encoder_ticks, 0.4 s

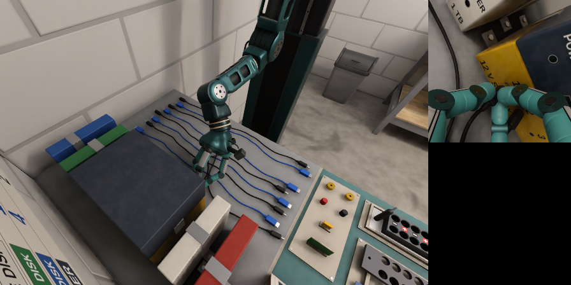R joints 4 1 86 40 -69 27, 535 54 46, 78 6 -62, 38 -83 40, 6, tips 0 -14 152, 6 3 149, -12 7 153. Torso joints 771. Base. Camera 740 236 542, -53 -36 -77, -59 81 3
2090,2062,3024,2506,1261,2351,6,0,-14,152,6,3,149,-12,7,153,771,0,0,2048

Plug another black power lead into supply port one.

2084,2048,3019,2521,1314,2330,0,0,-5,148,3,1,147,0,-1,146,771,0,0,2048
